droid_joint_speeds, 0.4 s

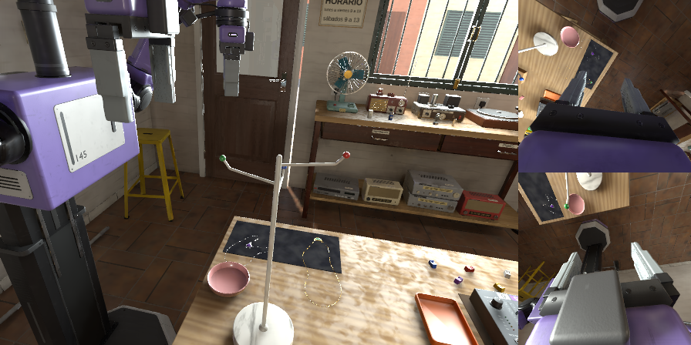R joints 159 45 55 94 85 135 171, 418 -244 438, 0 0 -100, 0 -100 0, 94. L joints 157 15 51 86 9 -110 102, 439 69 408, 0 0 -100, -33 94 0, 64. Torso joints 777. Camera 625 -576 526, -15 89 -44, 98 19 6

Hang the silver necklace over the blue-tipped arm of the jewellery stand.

[-0.01, -0.01, 0.00, -0.01, 0.00, 0.00, 0.00, 0.00, -0.21, -0.15, -0.25, 0.28, -0.38, 0.78, 0.33, 0.48, 0.000]
